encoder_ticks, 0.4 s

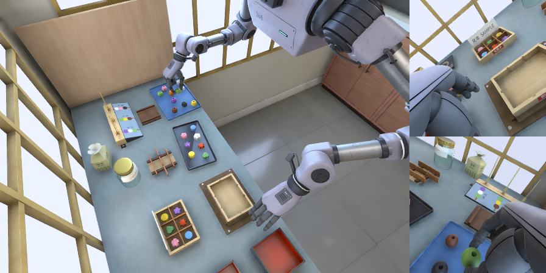R joints -26 20 129 25 -62 11, 339 -278 892, -2 22 -98, 100 9 0, 13, tips 14 25 124, 22 62 126, 5 44 66, -12 41 58, -27 38 53. L joints -47 55 127 8 -40 49, 306 399 907, 0 0 -100, -100 0 0, 96, tips 15 12 123, 26 -105 124, 5 -106 125, -16 -106 122, -40 -102 103. Torso joints 540. Base. Camera 598 536 1654, -26 -53 -81, -88 47 -2
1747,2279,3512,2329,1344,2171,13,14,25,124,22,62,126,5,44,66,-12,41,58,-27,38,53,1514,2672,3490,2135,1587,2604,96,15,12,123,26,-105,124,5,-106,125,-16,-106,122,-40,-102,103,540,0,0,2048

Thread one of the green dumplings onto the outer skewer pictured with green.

2000,2183,3421,2306,1157,2127,0,17,36,121,21,51,122,5,44,63,-11,42,57,-27,39,52,1515,2673,3490,2136,1587,2604,96,15,12,123,26,-105,124,5,-106,125,-16,-106,122,-40,-102,103,540,0,0,2048
